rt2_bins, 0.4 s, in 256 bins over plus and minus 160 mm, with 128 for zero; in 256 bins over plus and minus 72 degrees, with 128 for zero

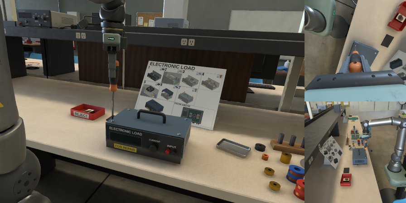R 387 -46 273, 0 0 -100, 91 42 0, 31. Base. Camera -194 -362 388, 91 28 -30, 31 -95 6

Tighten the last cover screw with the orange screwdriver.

0 128 128 120 128 128 130 204 128 128 128
